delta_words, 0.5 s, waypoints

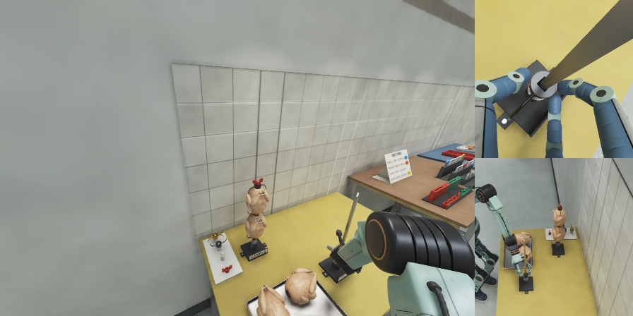R 498 697 527, 48 68 56, 73 4 -68, 29, tips 0 -41 149, 10 8 145, -11 8 145. Base. Head 0 21. Camera 806, 0 36 93, 100 0 0

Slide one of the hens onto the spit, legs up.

R right 1 away 1 tipaway 0 open 113t500459498i560532502m442533502 B500501500
